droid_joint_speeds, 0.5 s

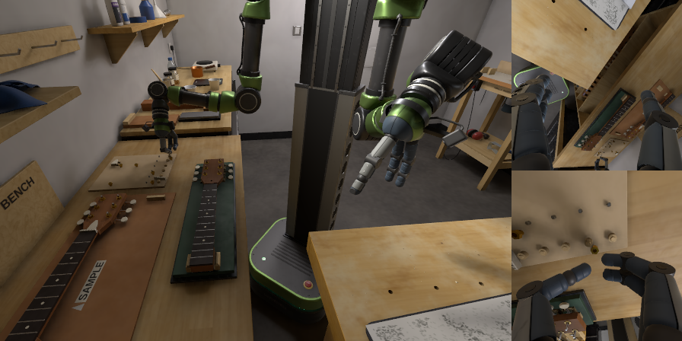R joints 53 -1 102 40 -100 103, 350 -462 46, -7 7 -100, -83 -56 2, 14, tips 0 -16 129, 12 15 131, -12 15 131. L joints 32 -3 141 40 -92 149, 441 322 274, 27 -9 -96, 91 -31 29, 126, tips 0 75 145, 12 -74 147, -12 -74 147. Torso joints 756. Base. Camera 880 360 557, -67 -49 -56, -58 81 -2

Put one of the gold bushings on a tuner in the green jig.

[0.00, 0.00, -0.05, 0.00, 0.04, -0.03, 0.89, 0.000, 0.000, 0.000, 0.000, 0.000, 0.000, 0.000, 0.000, 0.000, 0.00, 0.00, 0.00, 0.00, 0.00, 0.00, 0.00, 0.000, 0.000, 0.000, 0.000, 0.000, 0.000, 0.000, 0.000, 0.000, 0.000, 0.000, 0.000, 0.000]
